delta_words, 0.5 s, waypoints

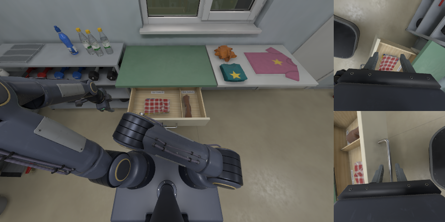R -15 784 298, 42 77 48, 0 53 -85, 32. L -339 569 364, 0 96 26, -34 -25 91, 60. Base. Head 0 60. Camera 1481, 0 87 50, 100 0 0

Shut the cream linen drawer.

R right 16 down 29 away 19 tipaway 0
